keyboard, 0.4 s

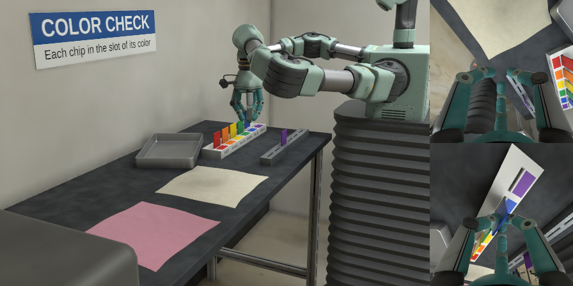R 129 423 1848, 1 100 0, 88 -1 -47, 0, tips 0 -9 146, 5 4 146, -5 4 146. L 97 330 1386, 0 100 0, -88 0 48, 23, tips 0 20 147, 17 -10 146, -17 -10 147. Base. Camera 522, -1 28 96, 100 2 0

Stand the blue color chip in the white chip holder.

R> f9 w1 z44
